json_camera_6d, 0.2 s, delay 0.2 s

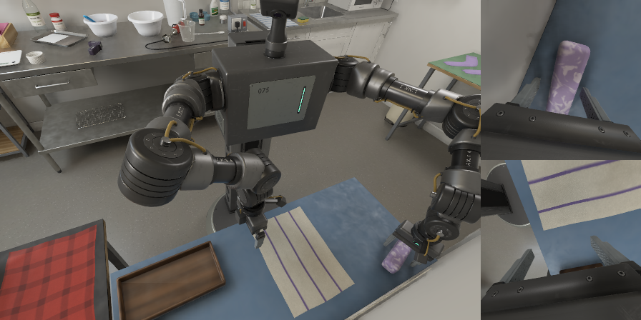R 29 217 745, -3 69 73, 40 67 -62, 110. L 528 305 770, -3 68 73, -66 -56 50, 78. Base. Camera 772, 3 -69 -73
{"right": {"position": [0.029, 0.217, 0.745], "rotation": [0.915, -0.276, 0.295, 0.403, 0.673, -0.620], "gripper": 0.110}, "left": {"position": [0.528, 0.305, 0.770], "rotation": [-0.751, 0.463, -0.471, -0.659, -0.564, 0.498], "gripper": 0.078}, "base": [0.000, 0.000, 0.000]}

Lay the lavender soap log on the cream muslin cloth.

{"right": {"position": [0.029, 0.217, 0.745], "rotation": [0.915, -0.276, 0.295, 0.403, 0.673, -0.620], "gripper": 0.110}, "left": {"position": [0.528, 0.307, 0.772], "rotation": [-0.750, 0.462, -0.473, -0.660, -0.561, 0.499], "gripper": 0.038}, "base": [0.000, 0.000, 0.000]}
